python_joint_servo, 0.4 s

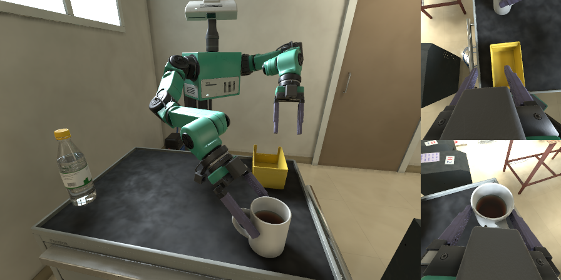R joints 51 37 -38 62 62 -47 -14, 710 -317 65, 72 24 -64, 32 -95 0, 80. L joints 104 21 -103 95 86 -55 32, 564 -59 161, 36 -35 -87, -71 -70 -1, 58. Torso joints 868. Camera 911 -578 383, -77 50 -40, 55 83 -1
right.servo_j([0.886, 0.650, -0.655, 1.082, 1.083, -0.814, -0.244])
right.gripper.move(0.080)
left.servo_j([1.821, 0.373, -1.806, 1.657, 1.508, -0.954, 0.554])
left.gripper.move(0.058)
torso.move(0.868)

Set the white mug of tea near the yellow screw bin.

right.servo_j([0.958, 0.557, -0.681, 0.898, 1.104, -0.768, -0.334])
